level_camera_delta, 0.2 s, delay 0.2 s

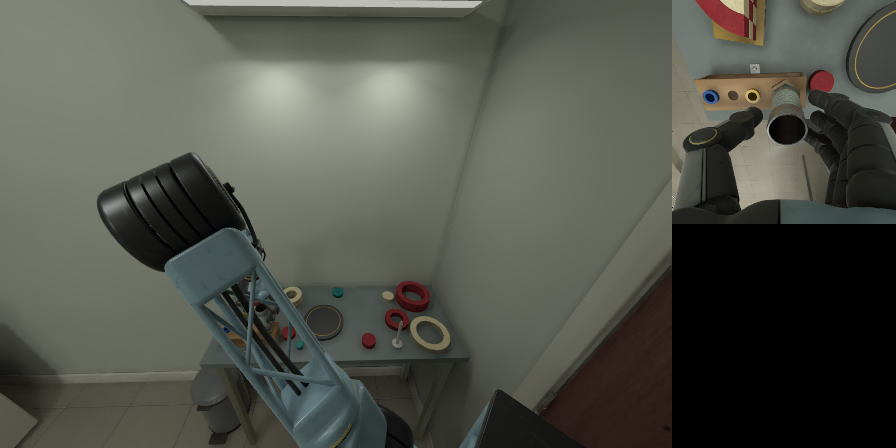R -286 702 592, 0 100 0, 100 0 -6, 66, tips 0 -41 175, 30 40 177, 0 47 178, -30 39 177. Camera 1722, 0 48 88, 100 0 0

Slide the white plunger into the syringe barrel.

R500495500500500500510t500493500i500506501m500502500r500507501
